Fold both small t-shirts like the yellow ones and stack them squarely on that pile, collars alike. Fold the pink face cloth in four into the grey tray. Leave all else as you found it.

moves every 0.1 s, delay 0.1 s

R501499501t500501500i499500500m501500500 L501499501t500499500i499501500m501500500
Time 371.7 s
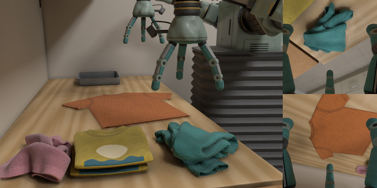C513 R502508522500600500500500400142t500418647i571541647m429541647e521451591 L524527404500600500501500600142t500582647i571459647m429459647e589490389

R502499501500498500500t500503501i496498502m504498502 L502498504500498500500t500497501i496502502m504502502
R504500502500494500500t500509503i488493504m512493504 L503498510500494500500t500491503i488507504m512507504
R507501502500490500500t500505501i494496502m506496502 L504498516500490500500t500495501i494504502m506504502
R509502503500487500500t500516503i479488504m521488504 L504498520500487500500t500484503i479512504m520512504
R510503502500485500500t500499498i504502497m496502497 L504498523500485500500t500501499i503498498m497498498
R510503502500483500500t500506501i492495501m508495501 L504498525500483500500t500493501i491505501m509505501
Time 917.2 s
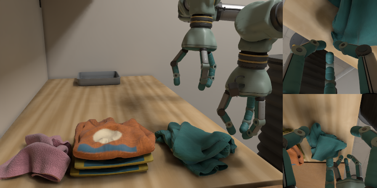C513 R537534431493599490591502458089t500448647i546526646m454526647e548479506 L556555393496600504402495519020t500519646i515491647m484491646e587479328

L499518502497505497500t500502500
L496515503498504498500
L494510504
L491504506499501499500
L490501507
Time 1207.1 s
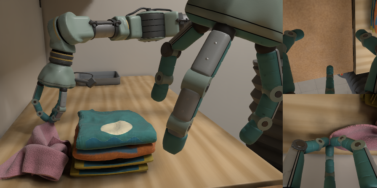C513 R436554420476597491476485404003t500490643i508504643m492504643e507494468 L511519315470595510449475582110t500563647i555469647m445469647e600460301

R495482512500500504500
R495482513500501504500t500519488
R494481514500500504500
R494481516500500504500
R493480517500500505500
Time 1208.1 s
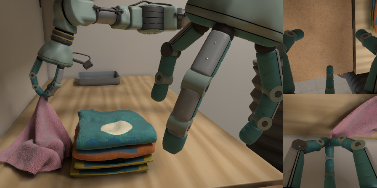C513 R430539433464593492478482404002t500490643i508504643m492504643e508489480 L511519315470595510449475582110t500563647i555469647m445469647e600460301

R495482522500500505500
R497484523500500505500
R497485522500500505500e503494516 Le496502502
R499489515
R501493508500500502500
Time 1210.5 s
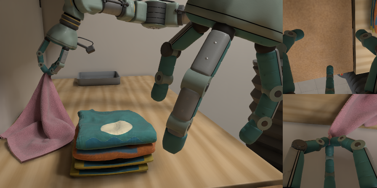C513 R427528454455589493478482404002t500490643i508504643m492504643e513484496 L511519315470595510449475582110t500563647i555469647m445469647e600460301

R501490523501500501500
R501491522
R501492522
R501493521501501500500
R501493522
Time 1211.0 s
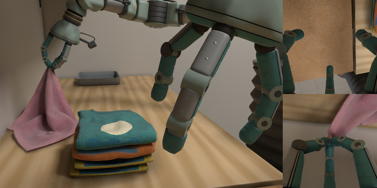C513 R427525464455589494479483404002t500490643i508504643m492504643e515484502 L511519315470595510449475582110t500563647i555469647m445469647e600460301

R502493521
R502494520501500500500
R502494519
R501495518
R501495517501500501500
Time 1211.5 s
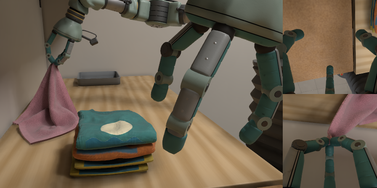C513 R427523473455589496478484404002t500490643i508504643m492504643e517483505 L511519315470595510449475582110t500563647i555469647m445469647e600460301

R501496517
R501496517
R502497517
R502497516
R502497515501500500500
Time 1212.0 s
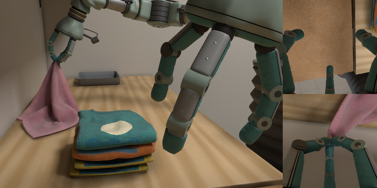C513 R427522481455589496478485404002t500490643i508504643m492504643e518483509 L511519315470595510449475582110t500563647i555469647m445469647e600460301

R501497515
R501497514
R501497510
R502498505
hold
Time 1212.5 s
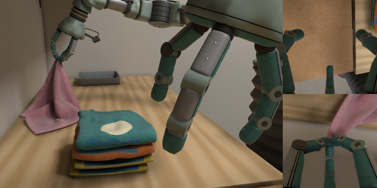C513 R427522487455589497478486404002t500490643i508504643m492504643e520483511 L511519315470595510449475582110t500563647i555469647m445469647e600460301

hold
hold
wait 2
R507498500500501500500
R513499500499503499500
R518500500499504498500
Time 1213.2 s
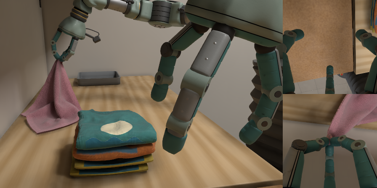C513 R428522487455589497477486404002t500490643i508504643m492504643e520483511 L511519315470595510449475582110t500563647i555469647m445469647e600460301

R520501501499504498500
R520502500499504498500
R521502501499504498500
R521502501498504497500
R521502501498504497500
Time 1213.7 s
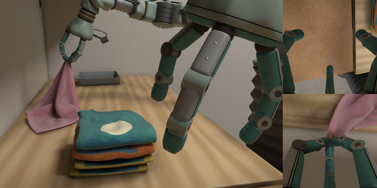C513 R435524488457590498471485405002t500490643i508504643m492504643e524484517 L511519315470595510449475582110t500563647i555469647m445469647e600460301

R522503501498504497500
R522503502499505497500
R523504502499505497500
R523504503498505497500
R524505502498505497500
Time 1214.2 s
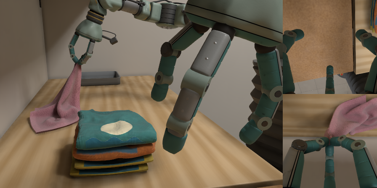C513 R444526488461592499464484408002t500490643i508504643m492504643e528485522 L511519315470595510449475582110t500563647i555469647m445469647e599460301

R525505503498506497500
R525506503498506497500
R526507504498506497500
R526508504498504496500
R527509505499503495500
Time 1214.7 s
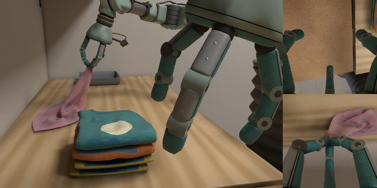C513 R454529490465594499456483412002t500490643i508504643m492504643e533485528 L511519315470595510449475582110t500563647i555469647m445469647e599460301

R527511507499503495500
R528512508499503495500
R528514510499503495500
R529515511498503495500
R529517512498503495500i476487481
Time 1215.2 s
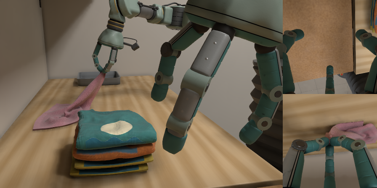C513 R466535493471596499451484414002t500490643i508504643m492504643e539486534 L511519315470595510449475582110t500563647i555469647m445469647e599460301

R528517513498503495500
R528517514499503495500
R527517516499504494500
R527516516499504494500
R525515516499503494500
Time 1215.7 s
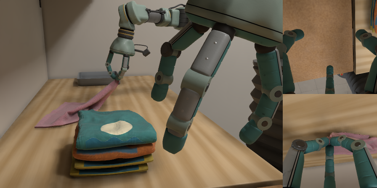C513 R477543498478598498446486417002t500490643i508504643m492504643e547487540 L511519315470595510449475582110t500563647i555469647m445469647e599460301

R518510511499502496500
hold
hold
hold
R501498500
hold
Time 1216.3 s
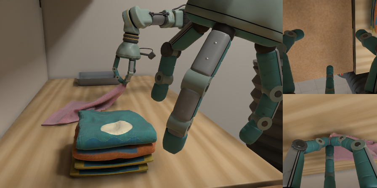C513 R483547502483598497443488419002t500490643i508504643m492504643e552487543 L511519315470595510449475582110t500563647i555469647m445469647e599460302

hold
hold
R501498500
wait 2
R508503506
R515508513500500499500
R521512521500500497500e517503510 Le497503501
R522512523500500497500
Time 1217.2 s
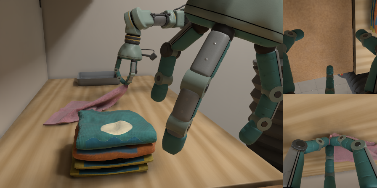C513 R485548504483599497443488419002t500490643i508504643m492504643e553487544 L511519315470595510449475582110t500563647i555469647m445469647e599460302

R521511525501500497500
R521511525501500497500
R520511526501500497500
R519510526500500497500
R518508525501500497500
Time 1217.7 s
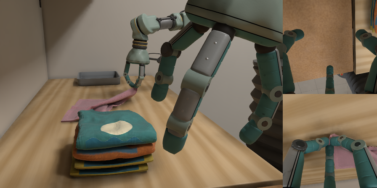C513 R494554515488599498443492418002t500490644i508504643m492504643e562487549 L511519315470595510449475582110t500563647i555469647m445469647e599460301

R518507524
R518505523501500498500
R517504523500500498500e516502506
R516503522e516502506
R516503521e515503506
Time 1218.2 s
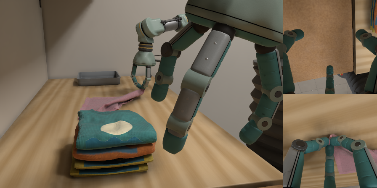C513 R501557525491600499443494418002t500490644i508504643m492504643e570487552 L511519315470595510449475582110t500563647i555469647m445469647e599460301

R515503520501500499500e515501505
R515503520e514500504
R514502519e513500504
R513502518e513500504
R513501517500501499500e512501503
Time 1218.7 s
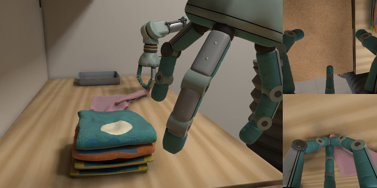C513 R507559534493600499443495418002t500490644i508504643m492504643e578487554 L511519315470595510449475582110t500563647i555469647m445469647e599460301

R512501517
R512500516500500499500
R512500516
R512500515
R511500515
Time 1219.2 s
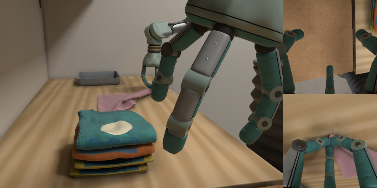C513 R512560541494600499442496418002t500490644i508504643m492504643e583487555 L511519315470595510449475582110t500563647i555469647m445469647e599460301

R511500515500500499500
R510499514
R508499510
hold
hold
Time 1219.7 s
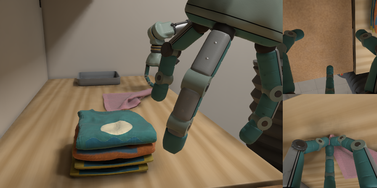C513 R516560546495600499442496418002t500490644i508504643m492504643e588487555 L511519315470595510449475582110t500563647i555469647m445469647e599460301

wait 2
R501498499
hold
R501498498 B500499499
R500498497 B499498499
R500499496 B499497499
R500499495 B499497499
R501499494e497502501 B499496498
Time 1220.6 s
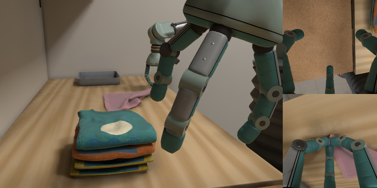C513 R516560546495600499442496419002t500490644i508504643m492504643e588487556 L511519316470595510449475582110t500563647i555469647m445469647e599460302

R501498493e497502500 B499496498
R501498492500499500500e497503499 B499495498
R500498491 B499495498
R500499490 B498494497
R500499490 B498494497
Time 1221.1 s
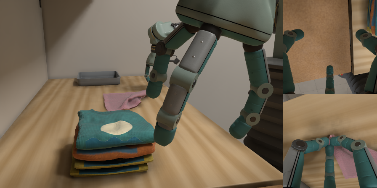C513 R516560546495600499442496419002t500490644i508504643m492504643e587488559 L509519319470595510450475583110t500563647i555469647m445469647e597460305

R501499488500499500500 B498493497
R500498487 B498492497
R500498486 B498492496
R499498486500499500500 B498491496
R500498485 B497491496
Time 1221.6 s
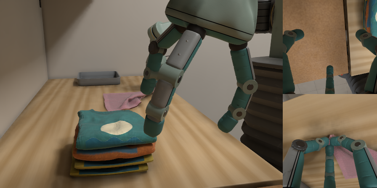C513 R516560547495600499442496419002t500490644i508504643m492504643e586487563 L507519324470595511451475583110t500563647i555469647m445469647e595460309

R500498484 B497490496
R500499483500499500500 B497490495
R500498481 B497489495
R499499481500498500500 B497489495
R500498480e491502499 B497488495
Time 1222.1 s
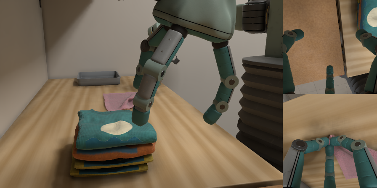C513 R516560547495600499442496419002t500490644i508504643m492504643e585486568 L505519331471595511452475584110t500563647i555469647m445469647e592460315

R500498480 B497488494
R500498479500499501500 B496487494
R499499479500498500500 B496487494
R499499477 B496487494
R499499477500498500500 B496487494
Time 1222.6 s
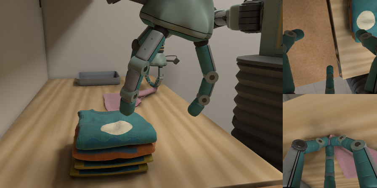C513 R516560547495600499442496419002t500490644i508504643m492504643e582486575 L501519340471595512454475585110t500563647i555469647m445469647e588460322

R499498475 B496486493
R500498476500499500500 B496485493
R499498476500498500500 B496485493
R499499475 B495485493
R499498474500498500500 B495484493
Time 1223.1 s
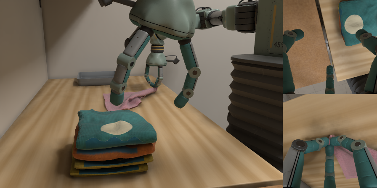C513 R516560547495600499442497419002t500490644i508504643m492504643e578486583 L497519351471595512456475586110t500563647i555469647m445469647e584460330

R500498472 B495484493
R499498473500498500500e480504496 B496484493
R499499472e479505494 B496484492
R498499472500498500500 B496483492
R499499472500498500500 B495483492
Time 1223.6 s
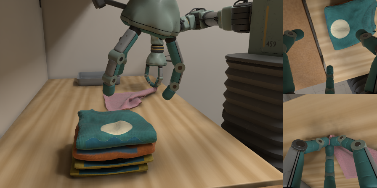C513 R516560548495600500442497419002t500490644i508504643m492504643e573487591 L494519363471595513458475587110t500563647i555469647m445469647e580460340

R499498471 B495483493
R499498471499498501500 B495483492
R499498470 B495482492
R499499470500498500500 B495482492
R499499470500498500500 B495482492
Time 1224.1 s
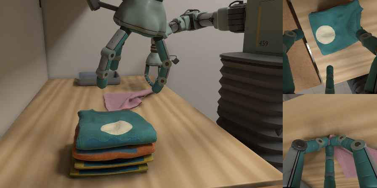C513 R515560548494600499442496419002t500490644i508504643m492504643e566487599 L490519376472595514460475588110t500563647i555469647m445469647e575460350

R499499470500498500500 B495482492
R499498470500498500500 B495482492
R499498470500498500500 B495482492
R499498470500498500500 B494482491
R499498469500498500500 B494482492
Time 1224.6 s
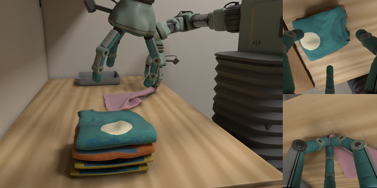C513 R515560548495600499442496419002t500490644i508504643m492504643e558489605 L486519389472595515463475590110t500563647i555469647m445469647e571460362

R499498469500498500500 B495482492
R499498469500498500500 B495482492
R498499470500498500500 B495482491
R498499470500498500500 B495482492
R499498470500498500500 B495482492
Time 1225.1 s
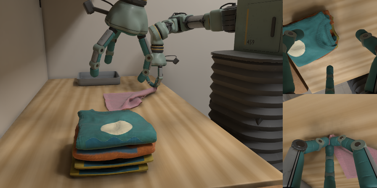C513 R515560548495600500442497419002t500490644i508504643m492504643e550491611 L483519403473595515466475591110t500563647i555469647m445469647e567460373

R499498470500498500500e471501478 B495483492
R499498470500498500500e472500478 B495483492
R499498470500498500500e473500478 B495483492
R499499470500498500500e474502478 B495482492
R499499471499498500500e475501476 B495483492
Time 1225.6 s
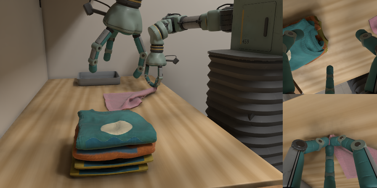C513 R515560548495600500442497419002t500490644i508504643m492504643e541491614 L480519417473595516468475592110t500563647i555469647m445469647e563460384

R499499472499498501500 B495483492
R499498472500498501500 B495483492
R499498472500498500500 B495483493
R499499472500498500500 B495484493
R499499472 B496484493
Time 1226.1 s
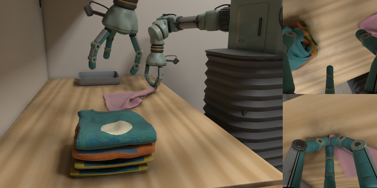C513 R515560549494600499442496419002t500490644i508504643m492504643e534492617 L478519430474595517471475592110t500563647i555469647m445469647e560460395

R499498473500498500500 B496484493
R499498474 B496485493
R499498475500498500500 B495485493
R500498475 B496485493
R500499475500498500500 B496485493
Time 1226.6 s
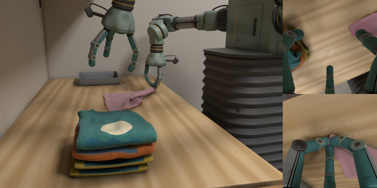C513 R515560548495600499442496419002t500490644i508504643m492504643e528492618 L476519443474595518473475593110t500563647i555469647m445469647e557460407

R499499476 B496486493
R499499477500498500500 B496487494
R499498478 B496487494
R500499478 B496487494
R500499479500499500500 B497488495
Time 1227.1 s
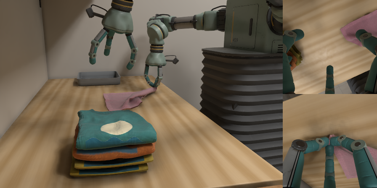C513 R515560549495600499442496419002t500490644i508504643m492504643e525492618 L475519453475595518475475594110t500563647i555469647m445469647e555460414

R500499480 B497489495
R499498481500498500500 B497489495
R499498481 B497489495
R500498483 B497489495
R500499483500499501500 B497490495
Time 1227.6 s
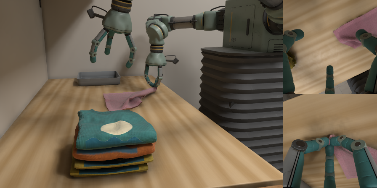C513 R515560548495600499442497419002t500490644i508504643m492504643e522492618 L474519462475595519477475594110t500563647i555469647m445469647e554460421

R500499484 B497490496
R499499485500499500500 B498491496
R499498486500499500500 B498492496
R500499487 B498493496
R500498487 B498493497
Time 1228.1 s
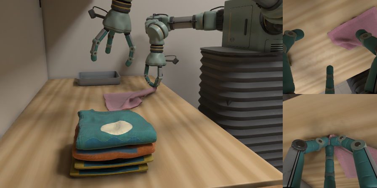C513 R515560549495600500442497419002t500490644i508504643m492504643e521491618 L473519469475595519479475595110t500563647i555469647m445469647e552460427

R501499488500499500500 B498493497
R500498490 B498494497
R500499491 B498494498
R500499492 B498495498
R501499492 B499496498
